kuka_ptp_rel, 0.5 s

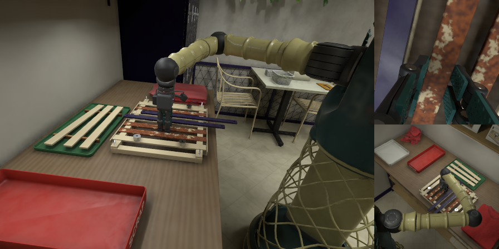R joints 96 94 76 116 86 84 -111, 523 -604 44, 0 -1 -100, 74 67 -1, 31. Torso joints 637. Base. Camera 971 -38 457, -62 -61 -49, -73 68 8

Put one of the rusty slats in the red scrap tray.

PTP_REL {A1 1.96, A2 -0.03, A3 1.59, A4 0.31, A5 1.36, A6 3.28, A7 0.19}
GRIP(21.8)
